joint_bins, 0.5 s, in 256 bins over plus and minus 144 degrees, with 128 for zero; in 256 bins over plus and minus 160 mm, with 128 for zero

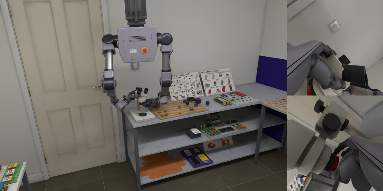R joints -5 -1 61 81 -94 -28, 182 -12 912, -70 71 1, 70 70 -14, 26, tips 14 18 124, 23 75 125, 5 45 63, -12 43 56, -28 40 51. L joints -41 0 89 138 -63 -64, 170 22 1019, 26 -96 11, -94 -28 -18, 76, tips 15 -5 125, 25 -100 126, 5 -91 126, -12 -43 56, -28 -40 51. Torso joints 762. Base. Camera -1672 -3 1639, 94 -1 -33, -3 -100 -5

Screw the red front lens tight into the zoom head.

136 125 118 119 121 125 29 128 128 128 128 128 128 128 128 128 128 128 128 128 128 128 128 128 128 128 128 128 163 128 128 128 128 128 128 128 128 128 128 128 128 128 128 128 128 128 128 128
